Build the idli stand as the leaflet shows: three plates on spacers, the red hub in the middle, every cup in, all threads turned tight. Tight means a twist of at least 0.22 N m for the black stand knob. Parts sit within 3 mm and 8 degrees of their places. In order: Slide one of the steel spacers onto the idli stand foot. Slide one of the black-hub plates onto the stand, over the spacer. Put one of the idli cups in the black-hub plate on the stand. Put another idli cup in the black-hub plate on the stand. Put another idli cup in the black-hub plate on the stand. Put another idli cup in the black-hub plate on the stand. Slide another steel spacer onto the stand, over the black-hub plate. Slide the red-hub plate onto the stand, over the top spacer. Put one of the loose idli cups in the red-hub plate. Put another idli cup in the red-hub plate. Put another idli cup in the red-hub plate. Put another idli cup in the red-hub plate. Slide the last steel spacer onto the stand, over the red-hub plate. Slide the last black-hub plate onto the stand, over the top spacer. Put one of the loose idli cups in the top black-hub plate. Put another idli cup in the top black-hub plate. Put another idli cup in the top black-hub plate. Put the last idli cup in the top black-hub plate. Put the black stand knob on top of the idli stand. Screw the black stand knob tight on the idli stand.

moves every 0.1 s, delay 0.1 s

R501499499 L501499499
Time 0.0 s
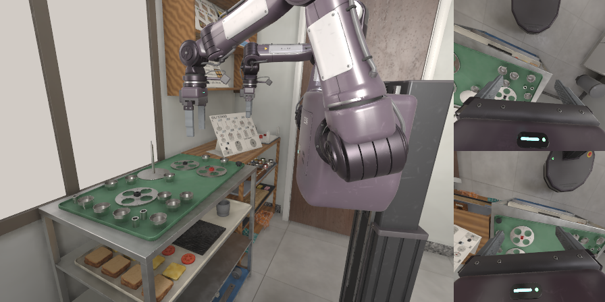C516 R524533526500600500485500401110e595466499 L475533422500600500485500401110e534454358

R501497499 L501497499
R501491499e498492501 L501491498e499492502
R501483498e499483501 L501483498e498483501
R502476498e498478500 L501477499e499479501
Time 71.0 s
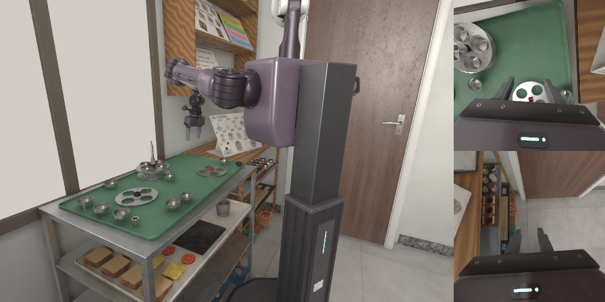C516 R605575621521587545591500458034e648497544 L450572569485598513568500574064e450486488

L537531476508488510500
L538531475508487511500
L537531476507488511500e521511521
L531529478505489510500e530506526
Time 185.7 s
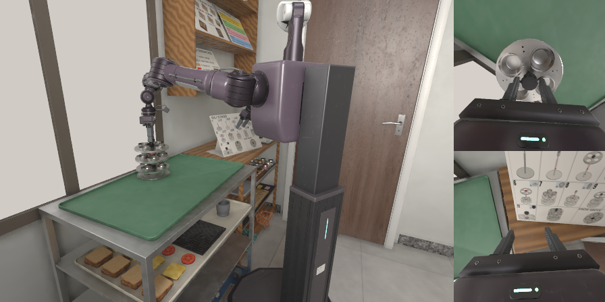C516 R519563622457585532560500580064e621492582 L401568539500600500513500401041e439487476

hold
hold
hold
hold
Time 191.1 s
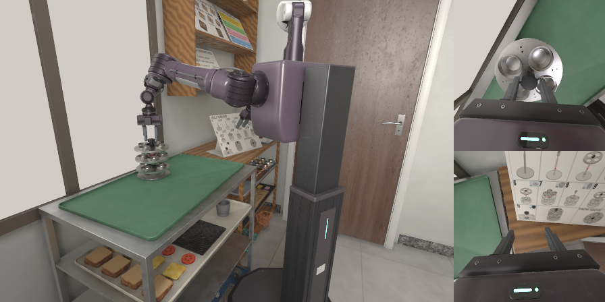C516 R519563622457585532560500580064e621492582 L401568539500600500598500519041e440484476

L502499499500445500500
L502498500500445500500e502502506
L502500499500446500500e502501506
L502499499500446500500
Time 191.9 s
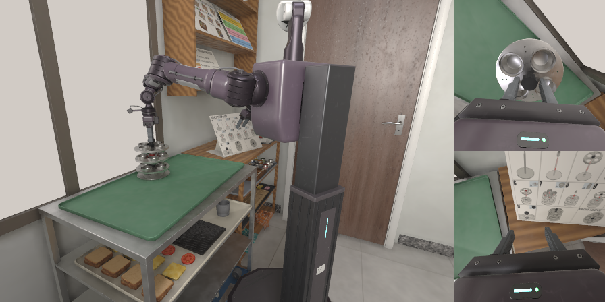C516 R519563622457585532560500580064e621492582 L401568539500600500482500598041e439486476

L501498499500445500500e503498508
L501499498500445500500
L502498500500446500500e502501507
L502500499500445499500e502502506
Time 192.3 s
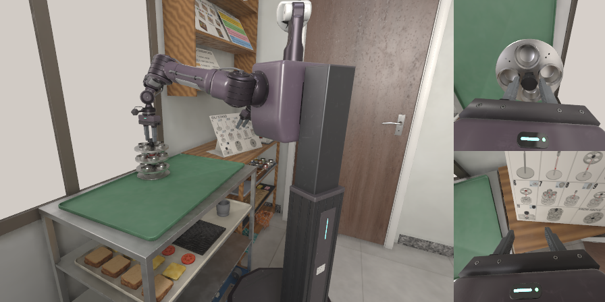C516 R519563623457585532560500580064e621492582 L401568539500600500410500543041e439485476

L501499499500446500500e502501507
L501500498500446500500
L502499499500445500500e502502506
L502499498500445500500e502500507
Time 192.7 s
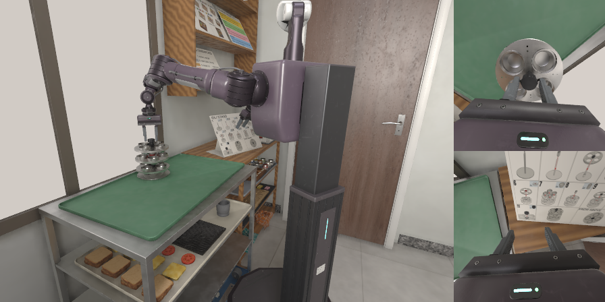C516 R519563622457585532560500580064e621492582 L401568539500600500407500463041e439486476

L502498499500446500500e502501506
L502499499500445499500
L501499499500449500500
L501500498500457500500
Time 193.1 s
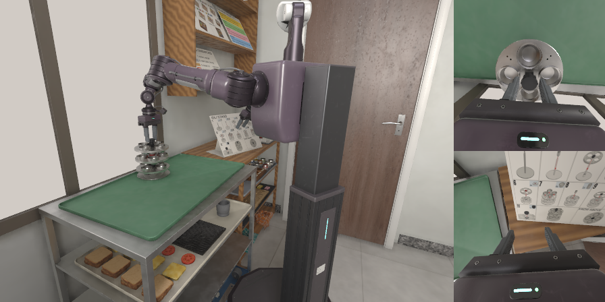C516 R519563622457585532560500580064e621493582 L401568539500600500466500406041e439486476

L501500498500470500500
L501499499500486500500
L502499499
hold
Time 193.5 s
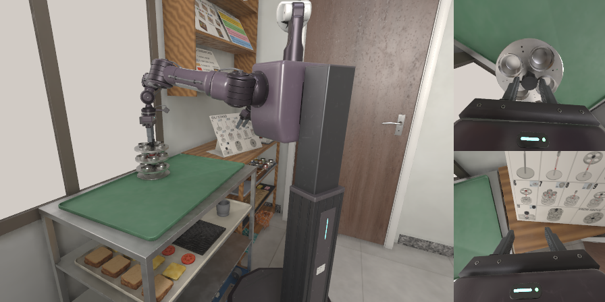C516 R519563622457585532560500580064e621492582 L401568539500600500511500401041e439488476

L502499499500501500483
hold
hold
hold
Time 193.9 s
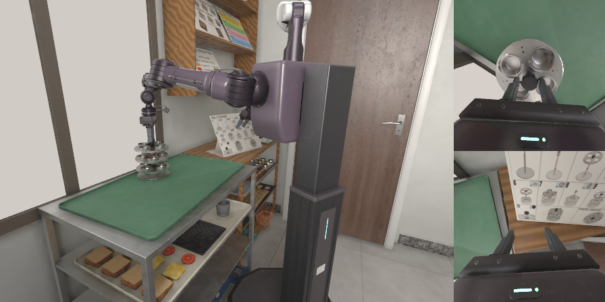C516 R519563622457585532560500580064e621492582 L401568539500600500511500401040e439488476

hold
hold
L501499499501509500500
L501499499501525500500e502496503
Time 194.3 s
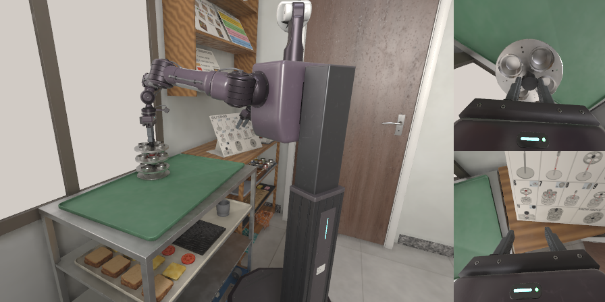C516 R519563622457585532560500580064e621492582 L401568539500600500509500400033e439488476

L501499499501539500500
L501499499501548500500
L501499499501553500500e504492505
L501499499501554500500
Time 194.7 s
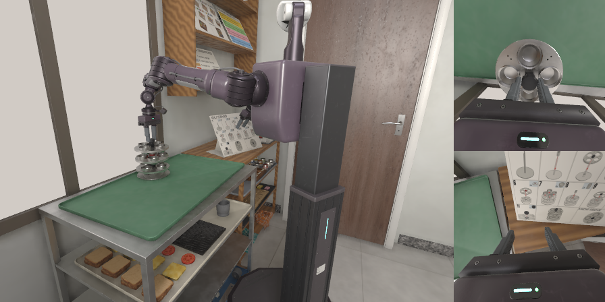C516 R519563623457585532560500580064e621492582 L401568539500600500449500414033e439486477

L502499499501554500500
L502499499501555500500
L502499499501555500500
L502499499500554500500
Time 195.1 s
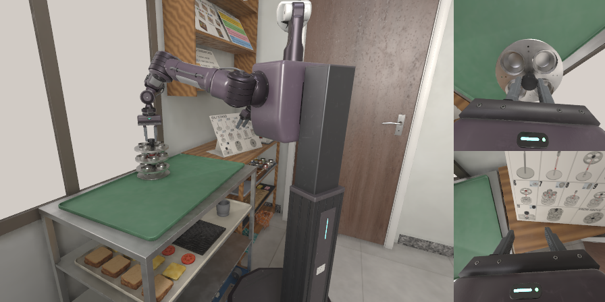C516 R519563622457585532560500580064e620492582 L401568539500600500405500470033e440482477

L502499499500554500500
L502499499500555500500e503499507
L502499499500555500500
L502499499500555500500e501503505
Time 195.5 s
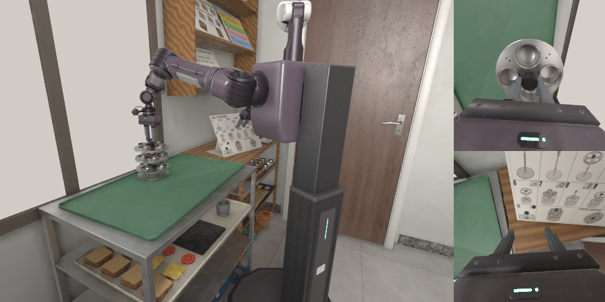C516 R519563622457585532560500580064e620492582 L401568539500600500414500550033e441480477

L502499499500554500500
L502499499500554500500e501503506
L502499499500555500500
L502499499500555500500e502502505
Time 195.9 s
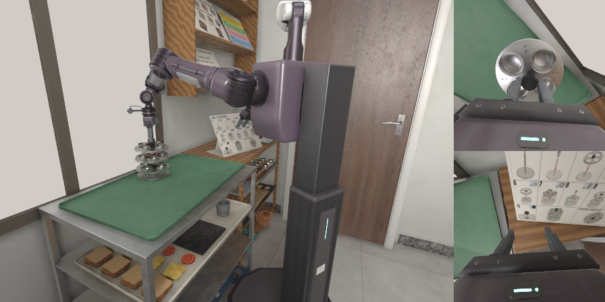C516 R519563622457585532560500580064e621492582 L401568539500600500489500599033e441480477

L502499499500554500500e501505505
L502499499500554500500
L502499499500555500500e501504505
L502499499500555500500
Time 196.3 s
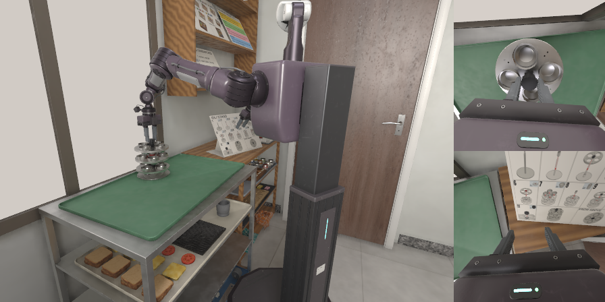C516 R519563622457585532560500580064e621492582 L401568539500600500567500575033e442479477

L502499499500554500500e502501504
L502499499501554500500e500504504
L502499499501555500500
L502499498500555500500e502501505
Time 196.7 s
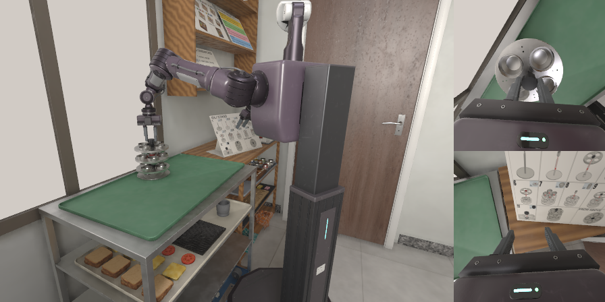C516 R519563622457585532560500580064e621492582 L401568539500600500600500501033e441480477

L502499499500554500500e501505505
L502499499500554500500
L502499499501552500500
L502499499501546500500
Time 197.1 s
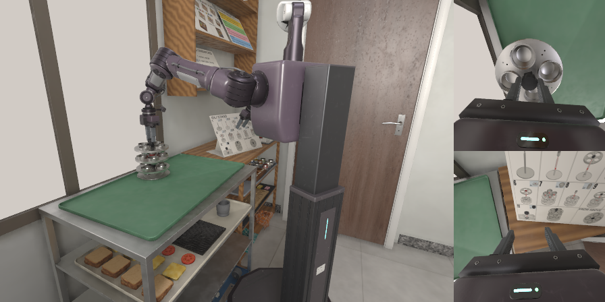C516 R519563622457585532560500580064e621492582 L401568539500600500568500427033e442479477

L501499499500532501500
L501499499500515501500
hold
hold
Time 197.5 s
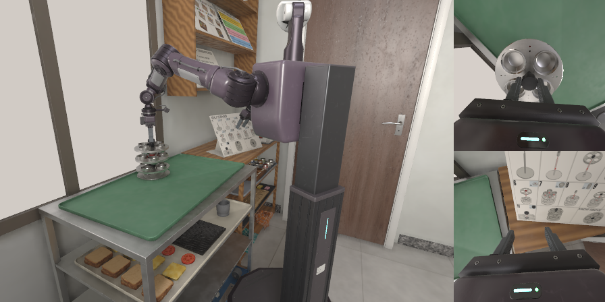C516 R519563622457585532560500580064e621492582 L401568539500600500536500407033e443476478

L501499499501500500510
L501499499501500500509
hold
hold
L501499498500497500500
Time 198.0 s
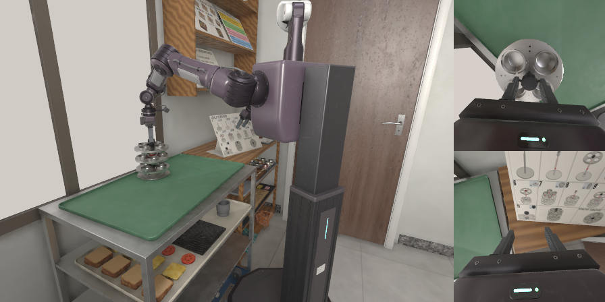C516 R519563623457585532560500580064e621492582 L401568539500600500535500406043e443476478

L502499499500483500500
L502499499500467500500
L501499499500455500500
L501500499500449500500
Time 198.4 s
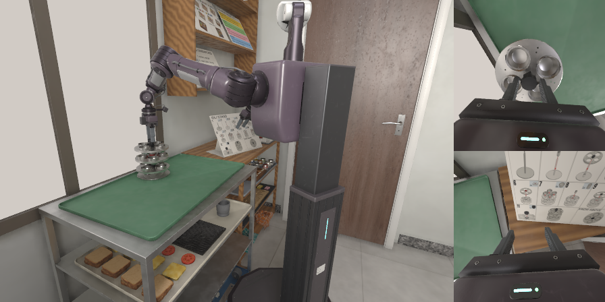C516 R519563622457585532560500580064e621492582 L401568539500600500558500419042e442478477

L501500499500446500500
L501499499500446500500
L501499499500446500500
L502499498500445500500
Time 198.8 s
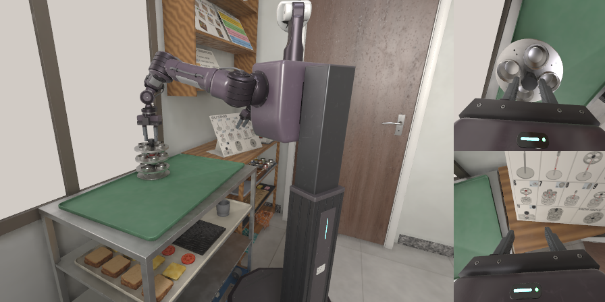C516 R519563622457585532560500580064e621492582 L401568539500600500600500496042e440482477

L502499498500445500500
L502499499500446500500e501504506
L502500499500446500500
L502499499500446500500e502500507
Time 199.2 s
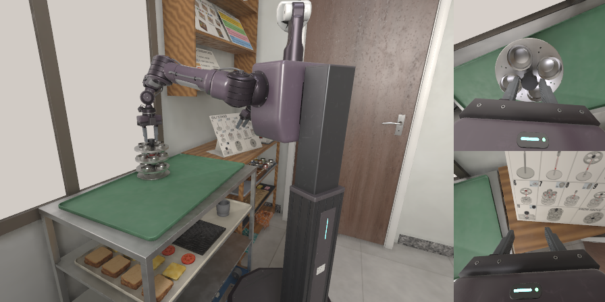C516 R519563622457585532560500580064e621492582 L401568539500600500570500571042e439485476

L501499498500445500500e502499507
L501498499500445500500e502500507
L502500499500445500500e502501507
L502500499500446500500
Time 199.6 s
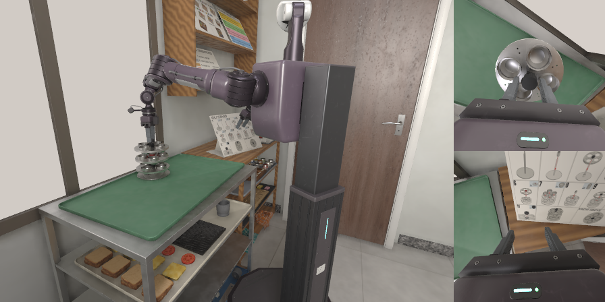C516 R519563622457585532560500580064e621492582 L401568539500600500494500600042e439485476

L501499499500446500500e502501507
L501499498500445500500
L502498499500445500500e502501507
L502500498500446499500
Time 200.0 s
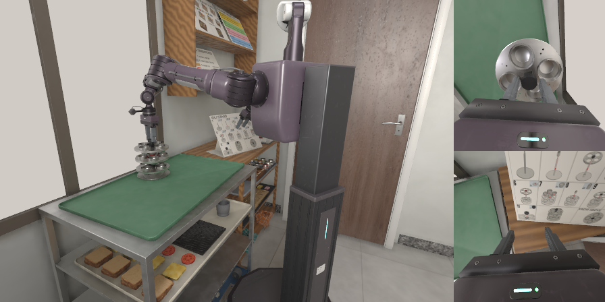C516 R519563623457585532560500580064e621492582 L401568539500600501422500563042e439485476

L501499499500446500500e502501507
L501500498500445500500
L502498499500445500500e502500507
L502499498500446499500e503498508
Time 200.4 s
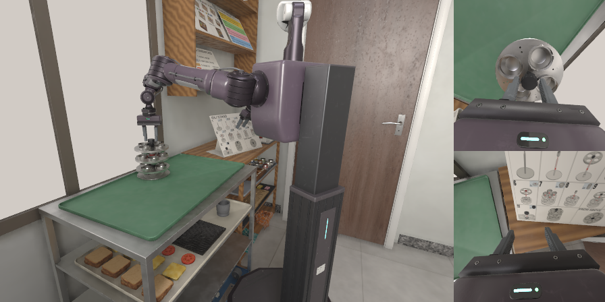C516 R519563622457585532560500580064e621492582 L401568539500600500401500485042e439486476

L502498500500446500500
L502499499500445500500e501503506
L501500498500445500500
L501499499500447500500e501505506
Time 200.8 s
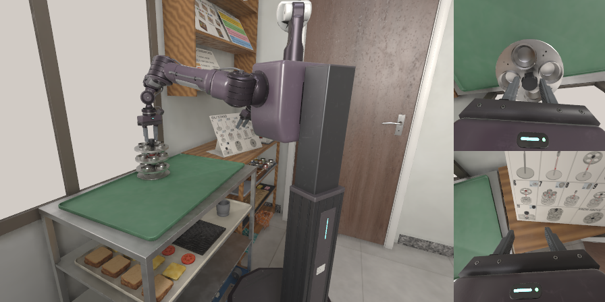C516 R519563623457585532560500580064e621492582 L401568539500600500437500423042e439486476

L502500498500452500500
L502499499500461500500
L501499498500477500500
L501499499
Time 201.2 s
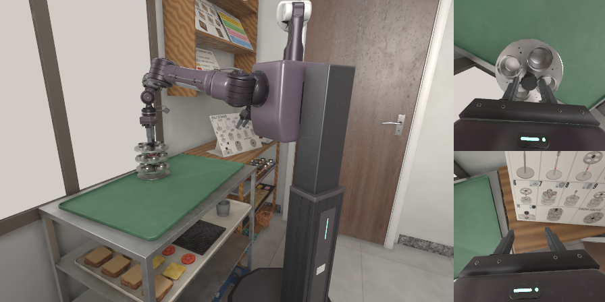C516 R519563622457585532560500580064e621492582 L401568539500600500507500400042e439488476

L502500499500499500500
L502499499500500500482
hold
hold
hold
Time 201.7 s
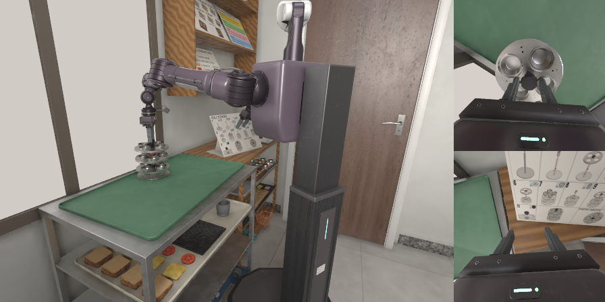C516 R519563622457585532560500580064e621492582 L401568539500600500510500401042e439488476

hold
hold
L502499499500503500500
L502499499500517500500
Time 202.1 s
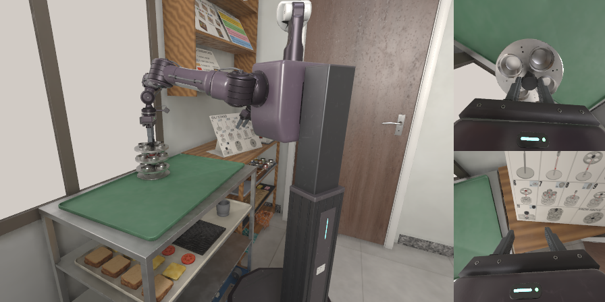C516 R519563623457585532560500580064e621492582 L401568539500600500510500401033e439488476

L502499499500533500500e503496505
L502499499500545500500
L502499499500551500500e504494506
L502499499501553500500
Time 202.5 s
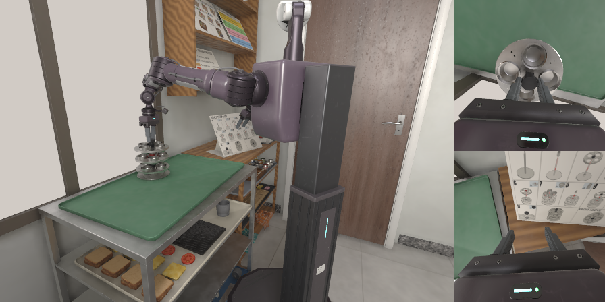C516 R519563622457585532560500580064e621492582 L401568539500600500466500406033e439486476

L502499499501555500500e504492506
L502499499500555500500
L502499499501554500500
L502499499501554500500
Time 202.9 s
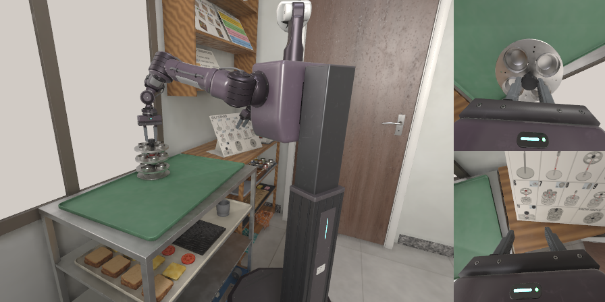C516 R519563622457585532560500580064e621492582 L401568539500600500408500461033e440482477

L502499499500555500500
L502499499500555500500e503499507
L502499499500554500500
L502499499500554500500e501503506
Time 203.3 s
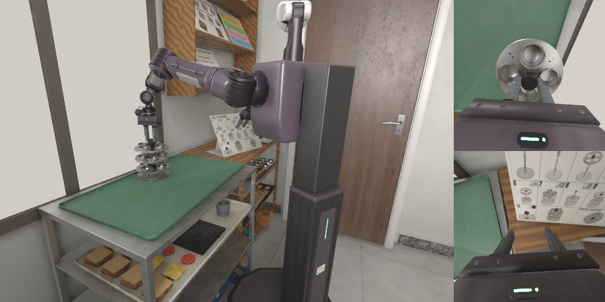C516 R519563622457585532560500580064e621492582 L401568539500600500409500542033e441480477

L502499499500555500500e500506505
L502499499500555500500
L502499499500554500500e502502506
L502499499500555500500e501504505
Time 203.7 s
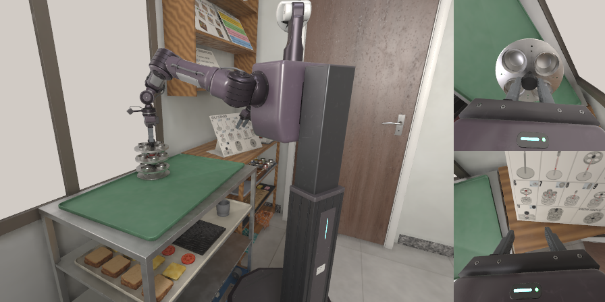C516 R519563622457585532560500580064e621492582 L401568539500600500470500595033e441479477

L502499499500555500500
L502499499500555500500e502502507
L502499499500553500500e500506504
L502499499500544500500
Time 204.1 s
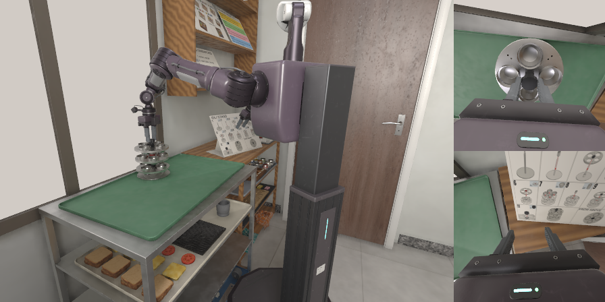C516 R519563622457585532560500580064e621492582 L401568539500600500551500586033e441480477

L502499499500534500500e501504504
L502499499500530500500
L502499499500529500500
L502499499501529500500e501501504
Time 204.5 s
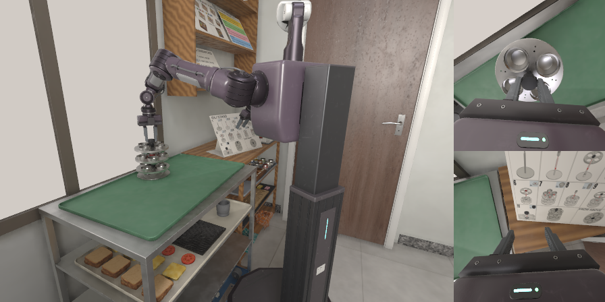C516 R519563622457585532560500580064e621492582 L401568539500600500589500545033e441480477

L502499499501528500500
L502499499500521500500
L502499499500514500500
L502499499500495500500
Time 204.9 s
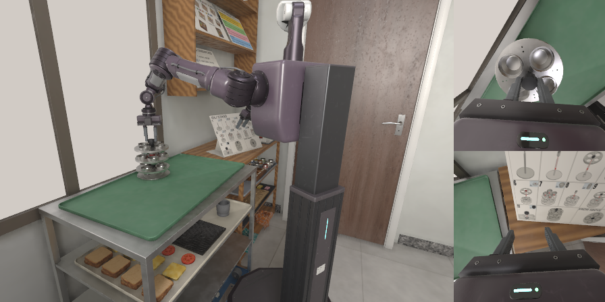C516 R519563622457585532560500580064e621492582 L401568539500600500599500511033e441479477

hold
hold
hold
hold
L502499499501508500500e499506504
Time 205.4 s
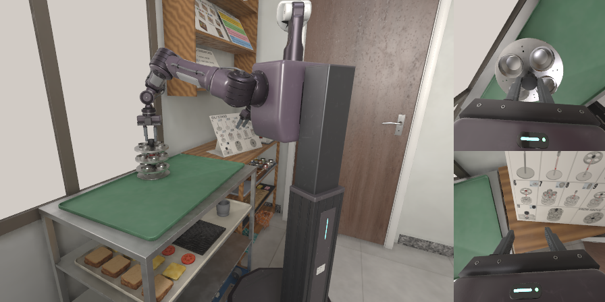C516 R519563622457585532560500580064e621492582 L401568539500600500599500512033e441479477

L502499499501517500500
L502499499500521500500
L502499499500521500500
L502499500500520500500
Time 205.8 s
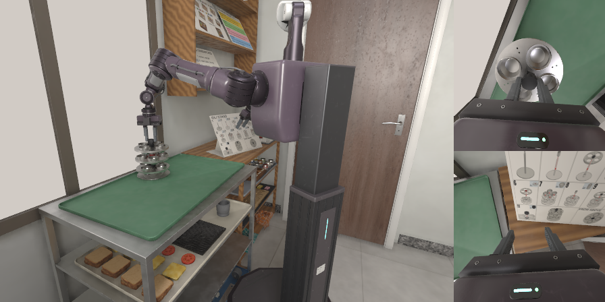C516 R519563622457585532560500580064e621492582 L401568539500600501600500496032e441480477

L502499500500519500504e501505506
L502499500500512500500
L502499500500505500500
hold
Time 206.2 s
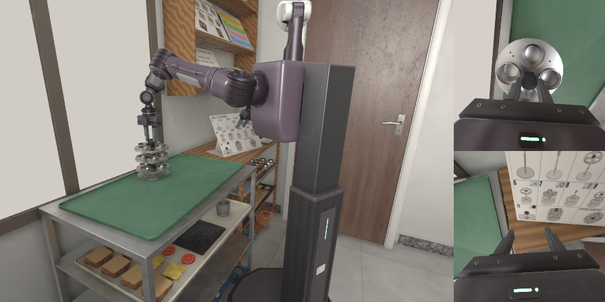C516 R519563622457585532560500580064e620492582 L401568539500600500595500469031e441480477

hold
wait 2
L502499500500501500515
hold
hold
